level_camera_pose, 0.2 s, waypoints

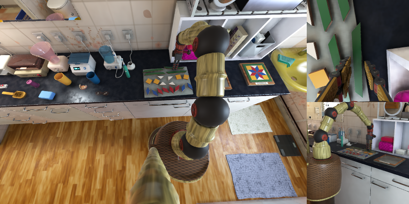R 199 772 653, 0 100 0, 5 0 100, 32. Camera 812, 0 93 36, 100 0 0
R550693413500600500505500600032

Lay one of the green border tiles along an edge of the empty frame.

R550694413
